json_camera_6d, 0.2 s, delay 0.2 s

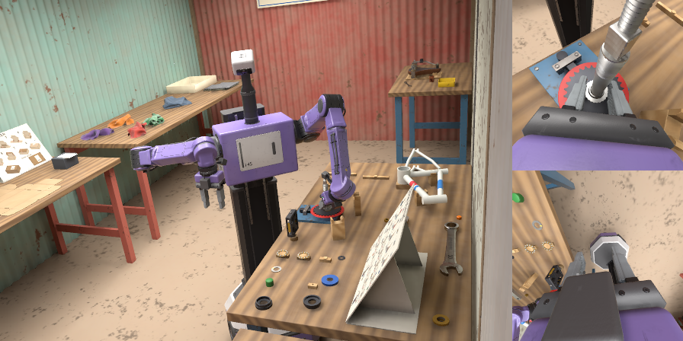R -150 121 1744, 13 93 35, -92 -2 38, 51. L 293 140 2007, -16 37 92, 94 -22 25, 40. Base. Camera 933, -13 -93 -35
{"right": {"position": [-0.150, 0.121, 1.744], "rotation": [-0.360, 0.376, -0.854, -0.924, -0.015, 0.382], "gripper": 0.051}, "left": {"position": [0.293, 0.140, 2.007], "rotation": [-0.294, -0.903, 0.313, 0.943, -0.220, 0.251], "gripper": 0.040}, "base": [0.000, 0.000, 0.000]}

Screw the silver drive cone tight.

{"right": {"position": [-0.150, 0.121, 1.744], "rotation": [-0.360, 0.376, -0.854, -0.924, -0.015, 0.382], "gripper": 0.051}, "left": {"position": [0.294, 0.140, 2.007], "rotation": [0.111, -0.950, 0.292, 0.941, 0.005, -0.339], "gripper": 0.030}, "base": [0.000, 0.000, 0.000]}
